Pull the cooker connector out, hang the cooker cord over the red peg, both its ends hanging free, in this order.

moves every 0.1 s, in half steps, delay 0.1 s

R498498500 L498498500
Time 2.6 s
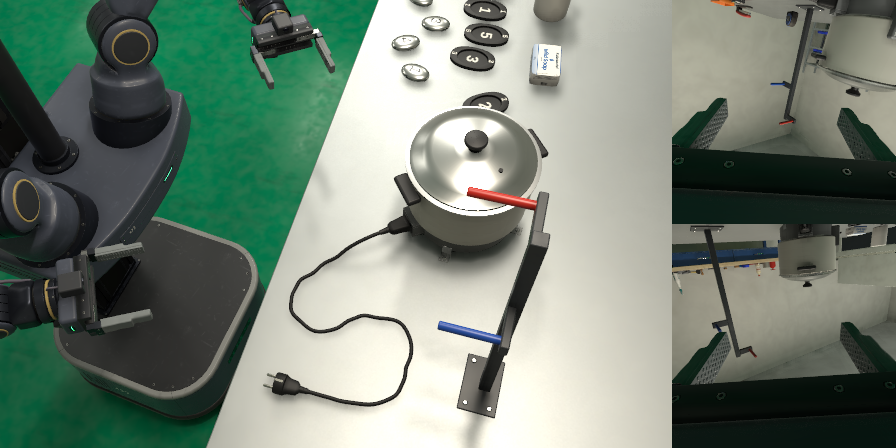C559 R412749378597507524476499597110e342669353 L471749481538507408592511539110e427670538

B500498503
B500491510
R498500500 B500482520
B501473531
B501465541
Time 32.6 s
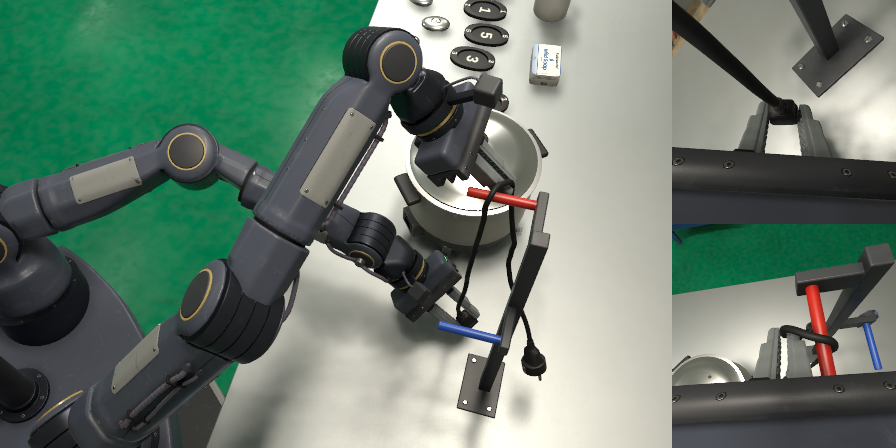C559 R543684372564573477465502406006e462676330 L541784372569565467429553454027e430728421

hold
hold
hold
hold
hold
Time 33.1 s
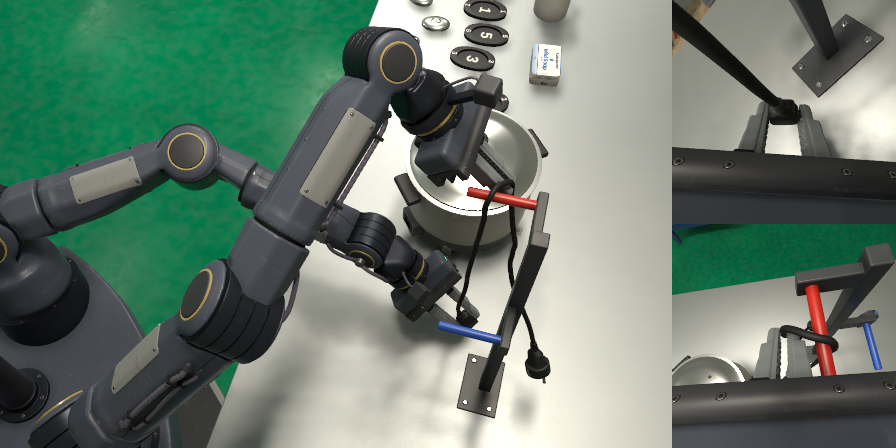C559 R543684372564573477465502406006e462676330 L541784372569565467429553454027e430728421

hold
hold
hold
hold
hold
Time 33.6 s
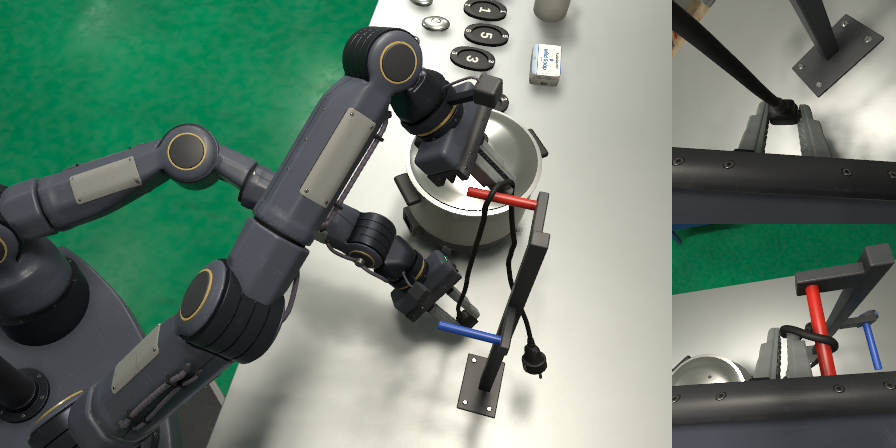C559 R543684372564573477465502406006e462676330 L541784372569565467429553454027e430728421

hold
hold
hold
L492502499
L487486496
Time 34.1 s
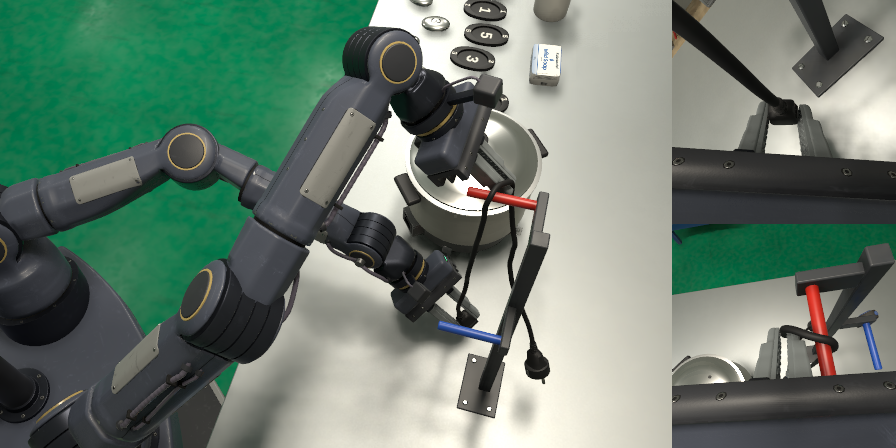C559 R543684372564573477465502406006e462676330 L541784372569565467429553454027e430728421

L481468492
L478454487
L480452488
R497500504500498500511 L483462490500500500519
L489478495
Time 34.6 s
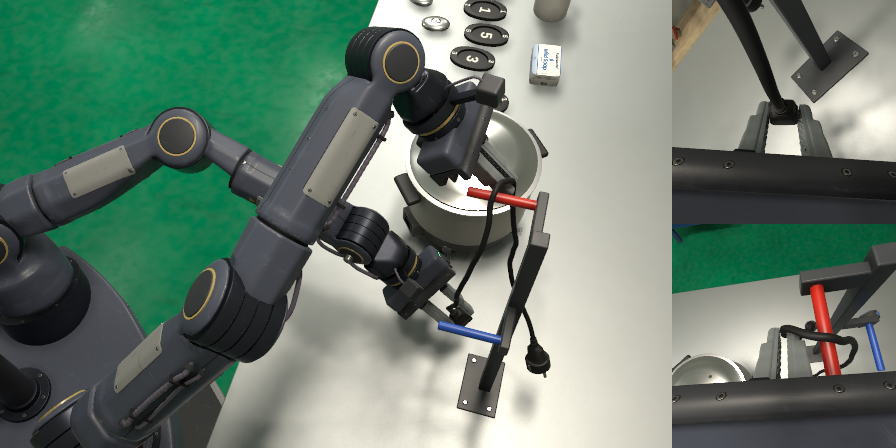C559 R543685373564573477466501406006e462676330 L537775370568566468428553455027e429719422

L494490499
hold
R492496501 L494496501
R477490509 L481486506
R458482519502500498500 L464474515
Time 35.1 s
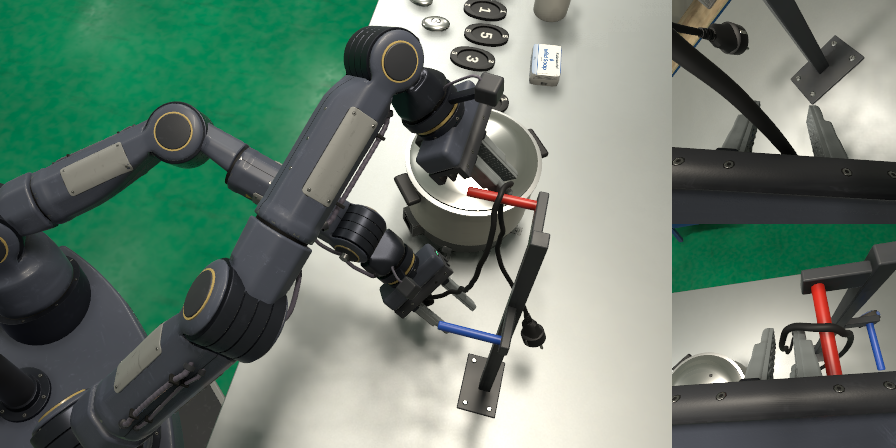C559 R543685374564573478466501406017e462676330 L536774369568566468428553454046e428717423

R439476540505496495500 L441460528500502500500
R427472558511492491513 L424452538500506500500
R420472572515490488500 L417450549500510500500
R421474574516490486500 L416452553500514500500
R434480565515492488500 L416456557500516500500
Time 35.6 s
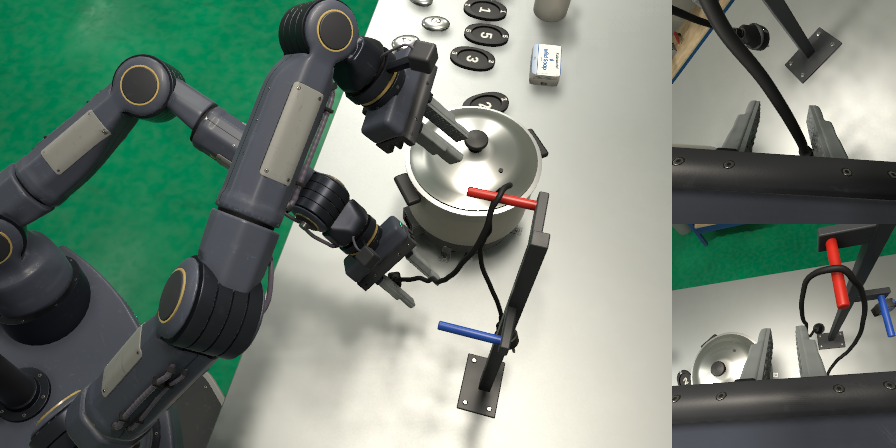C559 R527679386570570487471511405029e457671329 L520763378567565465427553458046e418704435

R451484546511496493500 L422458554500516500500
R477492523506498497500 L441466542500514500500
R491496507 L457476530500510500500
L477488513
L490494503
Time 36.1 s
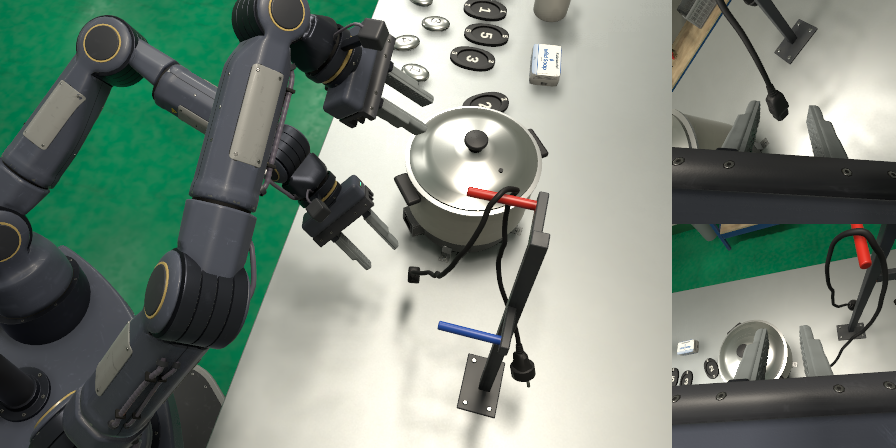C559 R519676395574567494475519405030e454669330 L505755389563565458423553466046e402701453

hold
hold
hold
hold
R498500498
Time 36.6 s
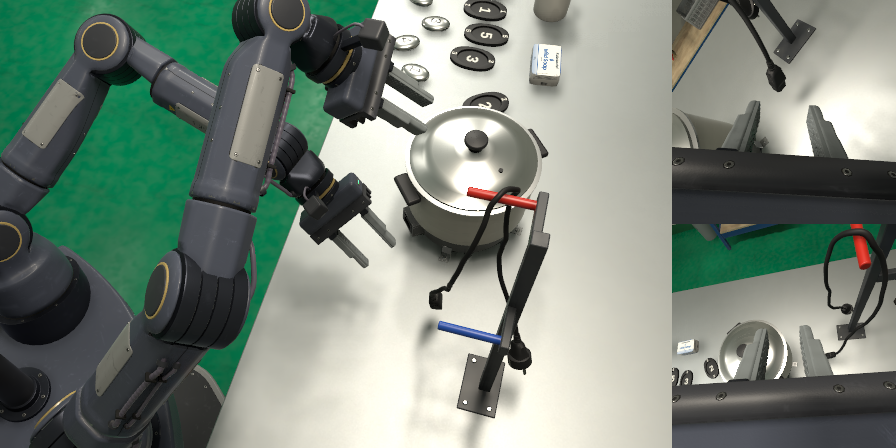C559 R519676395574567494475519405030e454669330 L504755389563565458422553466046e401701454

R500502496
hold
hold
hold
hold
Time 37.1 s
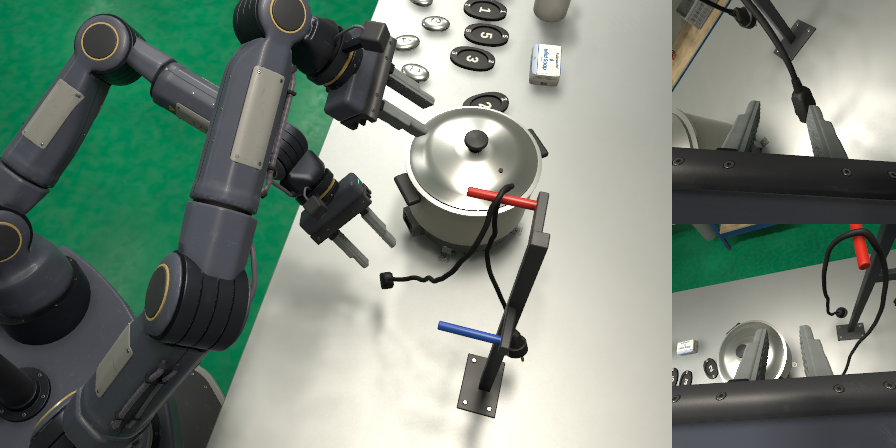C559 R519676394574567494475519405030e454669330 L504755389563565458422553466046e401701454

hold
hold
L498498498
hold
hold
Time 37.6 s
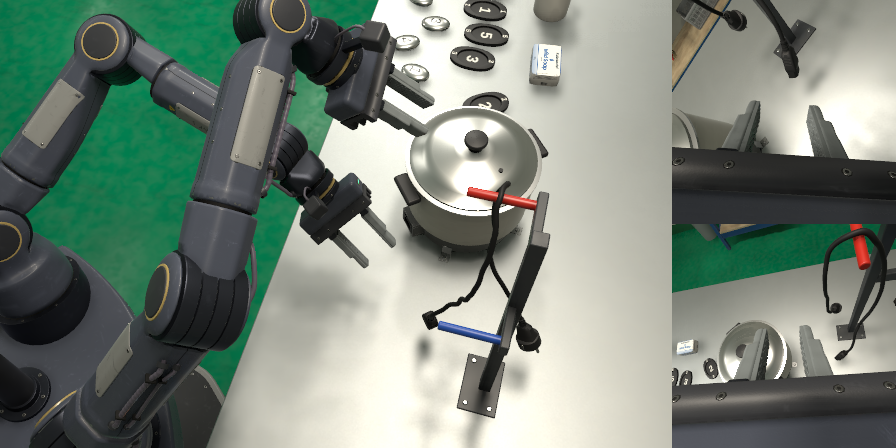C559 R519676394574567494475519405030e454669330 L504755389563565458422553466046e401701454

hold
hold
hold
hold
hold
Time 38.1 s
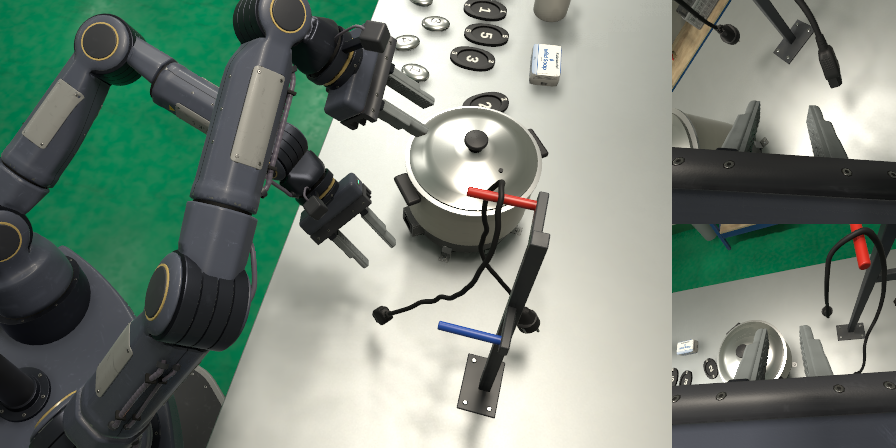C559 R519676394574567494475519405030e454669330 L504755389563565458422553466046e401701454

hold
hold
hold
hold
hold
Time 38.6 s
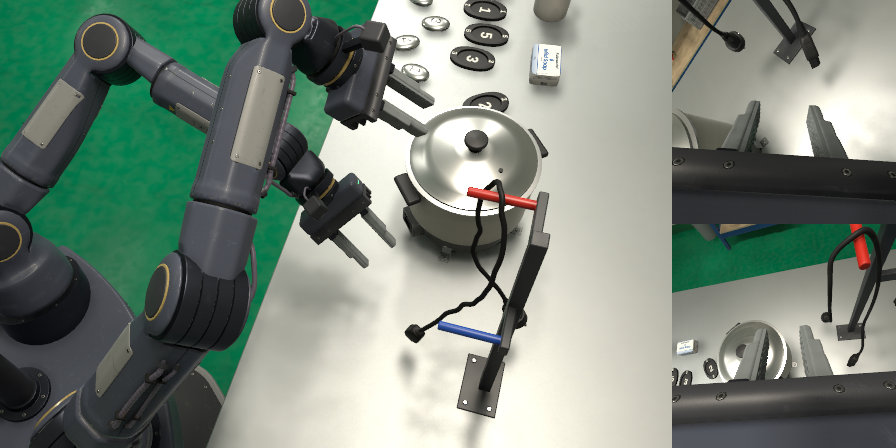C559 R519676394574567494475519405030e454669330 L504755389563565458422553466046e401701454

hold
hold
hold
hold
hold
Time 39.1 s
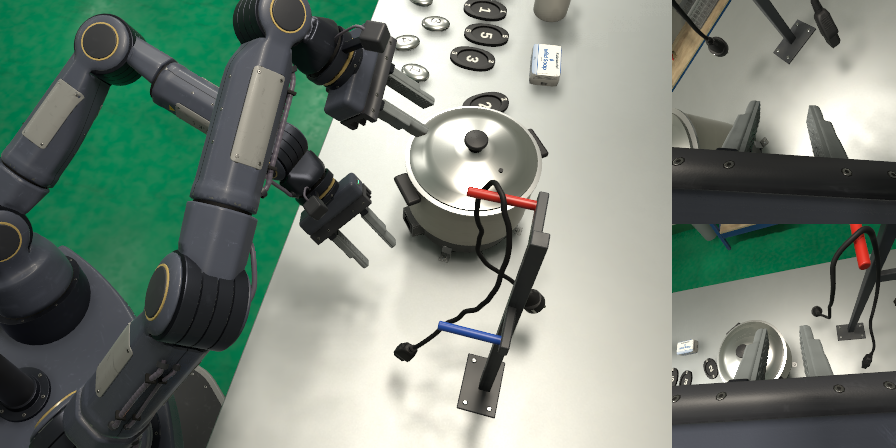C559 R519676394574567494475519405030e454669330 L504755389563565458422553466046e401701454

hold
hold
hold
hold
hold
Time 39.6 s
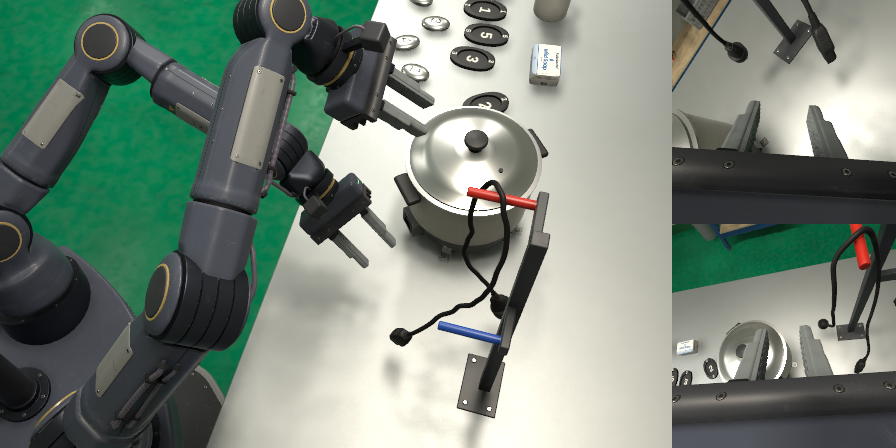C559 R519676394574567494475519405030e454669330 L504755389563565458422553466046e401701454

hold
hold
hold
hold
hold
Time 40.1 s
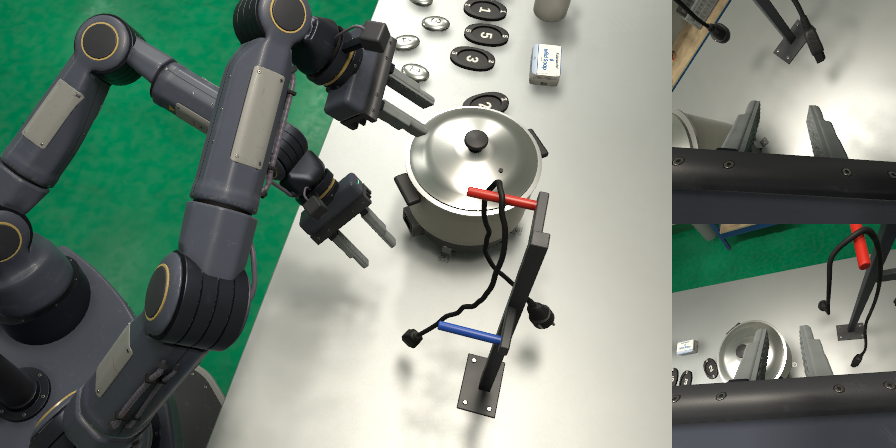C559 R519676394574567494475519405030e454669330 L504755389563565458422553466046e401701454

hold
hold
hold
hold
hold
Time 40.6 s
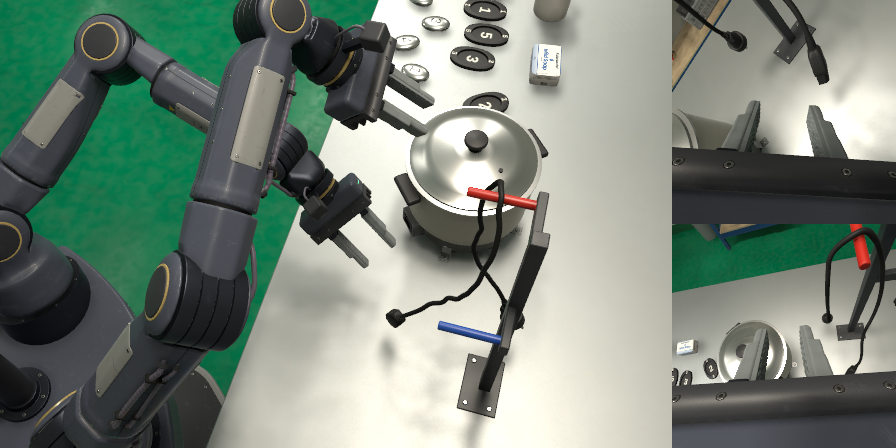C559 R519676394574567494475519405030e454669330 L504755389563565458422553466046e401701454

hold
hold
hold
hold
hold
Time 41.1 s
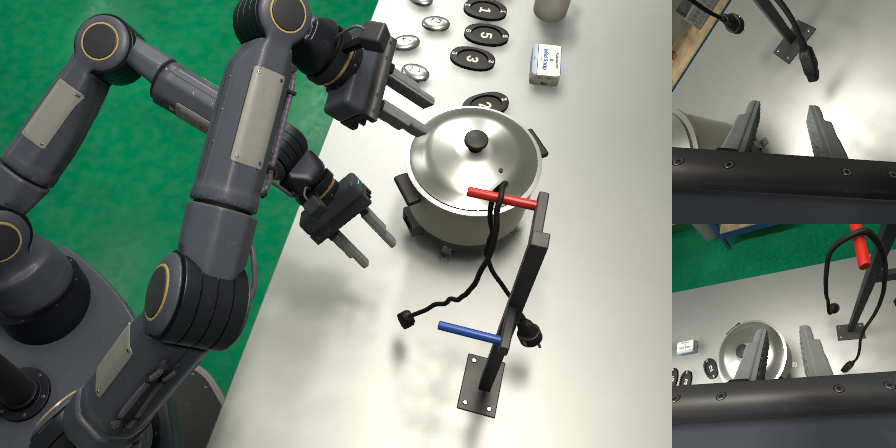C559 R519676394574567494475519405030e454669330 L504755389563565458422553466046e401701454

hold
hold
hold
hold
hold
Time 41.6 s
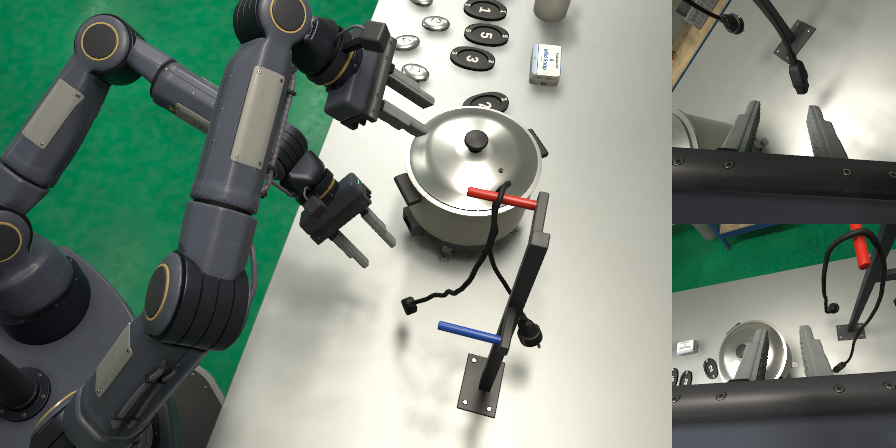C559 R519676394574567494475519405030e454669330 L504755389563565458422553466046e401701454

hold
hold
hold
hold
hold
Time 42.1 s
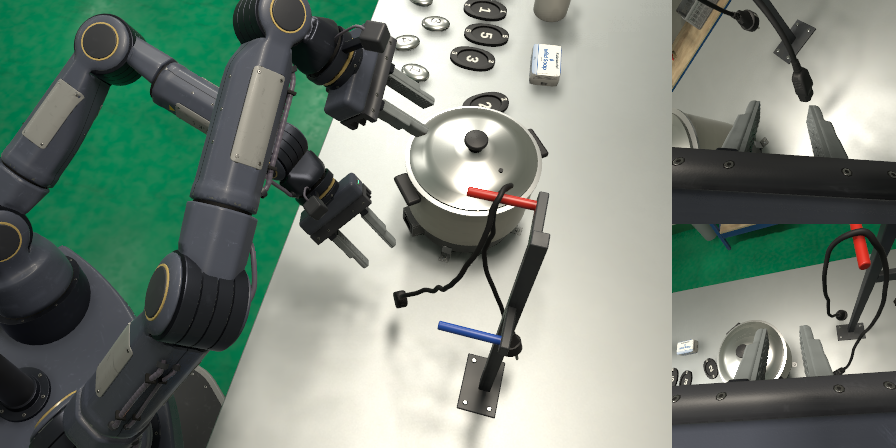C559 R519676394574567494475519405030e454669330 L504755389563565458422553466046e401701454

hold
hold
hold
hold
hold
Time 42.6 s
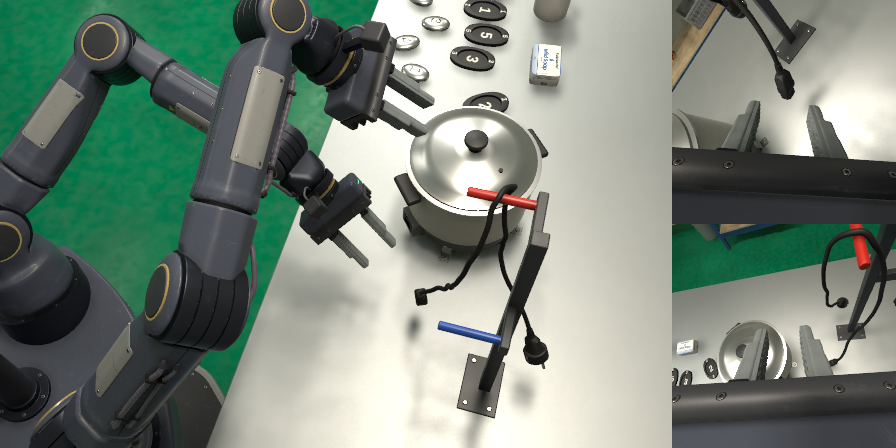C559 R519676394574567494475519405030e454669330 L504755389563565458422553466046e401701454

hold
hold
hold
hold
hold
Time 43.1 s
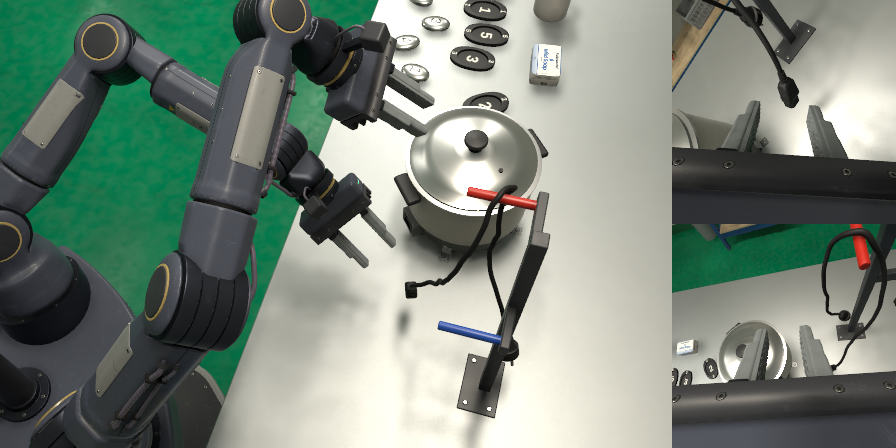C559 R519676394574567494475519405030e454669330 L504755389563565458422553466046e401701454

hold
hold
hold
hold
hold
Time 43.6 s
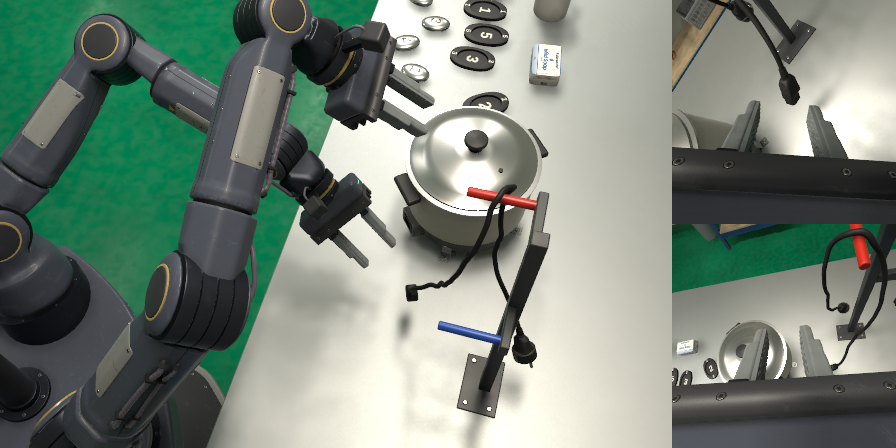C559 R519676394574567494475519405030e454669330 L504755389563565458422553466046e401701454

hold
hold
hold
hold
hold
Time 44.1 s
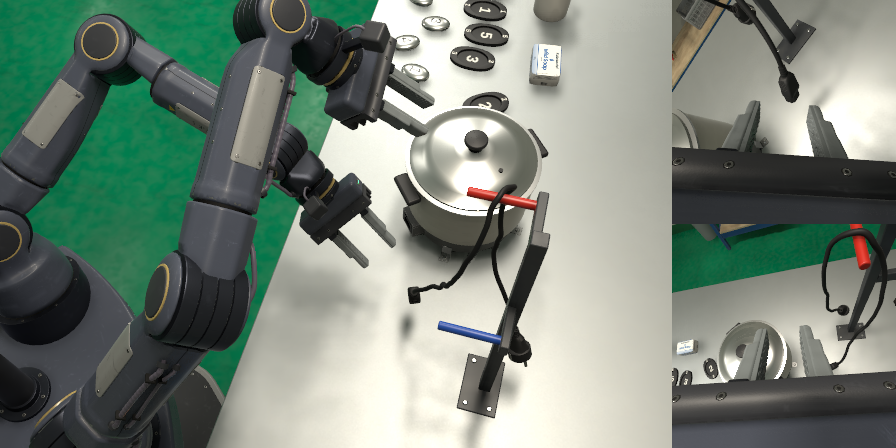C559 R519676394574567494475519405030e454669330 L504755389563565458422553466046e401701454

hold
hold
hold
hold
hold
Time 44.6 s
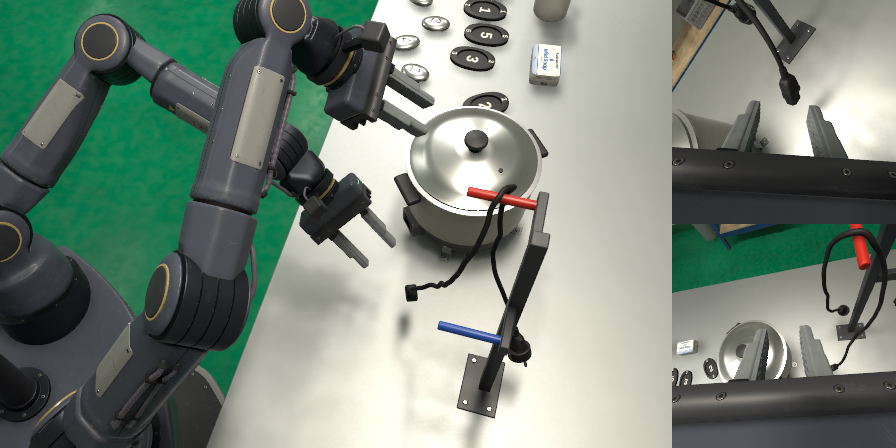C559 R519676394574567494475519405030e454669330 L504755389563565458422553466046e401701454

hold
hold
hold
hold
hold
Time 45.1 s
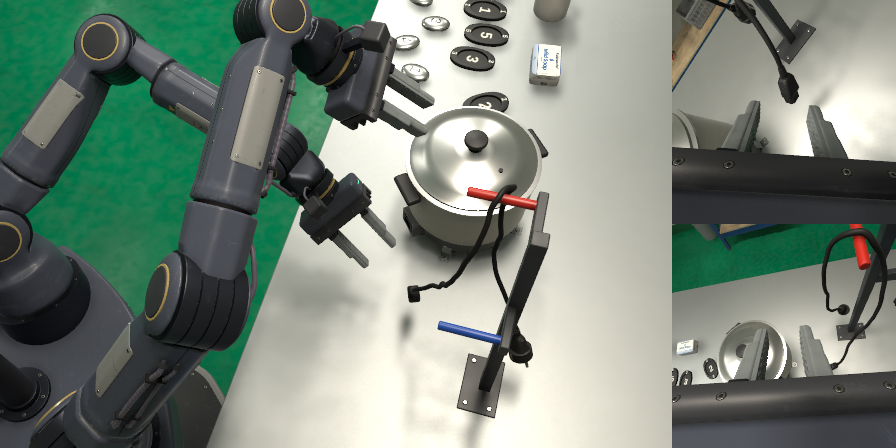C559 R519676394574567494475519405030e454669330 L504755389563565458422553466046e401701454

hold
hold
hold
hold
hold
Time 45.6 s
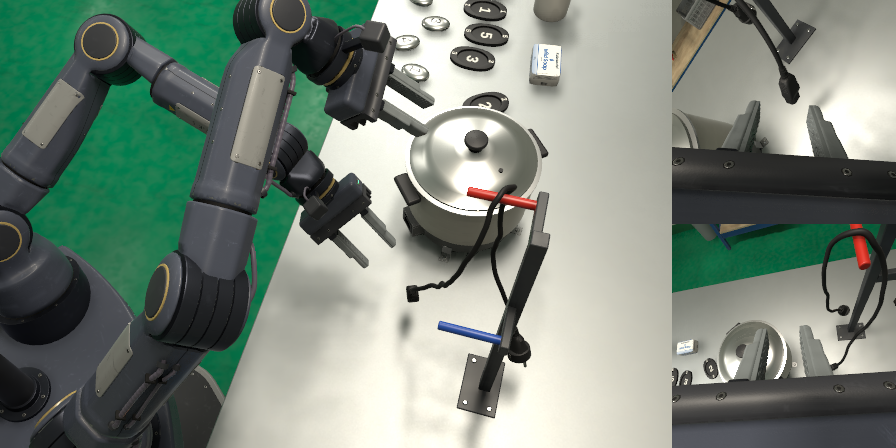C559 R519676394574567494475519405030e454669330 L504755389563565458422553466046e401701454

hold
hold
hold
hold
hold
hold
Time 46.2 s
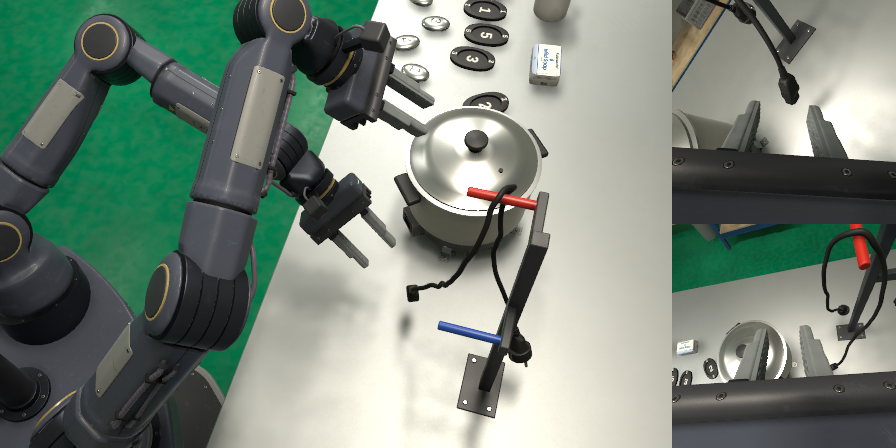C559 R519676394574567494475519405030e454669330 L504755389563565458422553466046e401701454

hold
hold
hold
hold
hold
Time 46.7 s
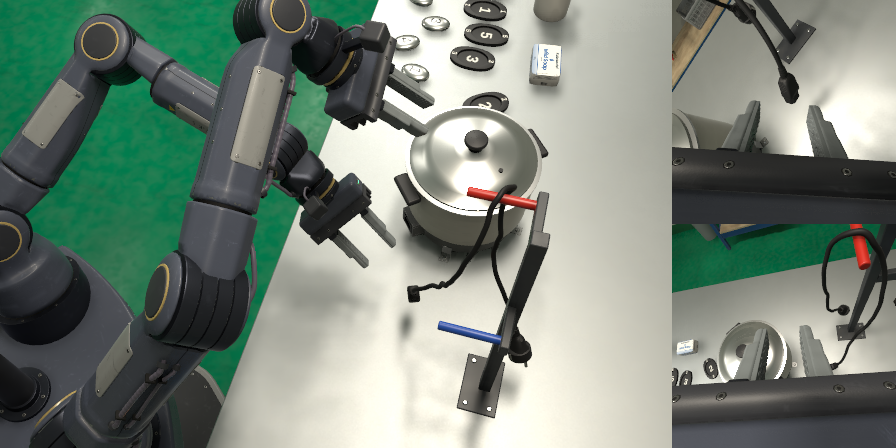C559 R519676394574567494475519405030e454669330 L504755389563565458422553466046e401701454

hold
hold
hold
hold
hold
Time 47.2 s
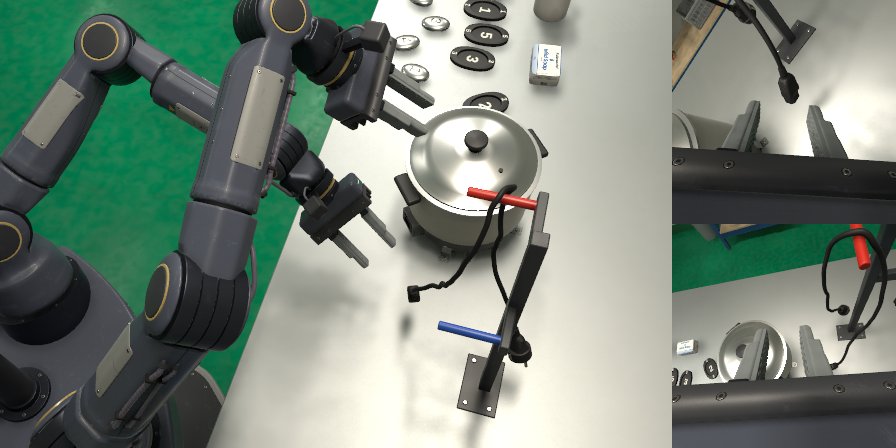C559 R519676394574567494475519405030e454669330 L504755389563565458422553466046e401701454

done
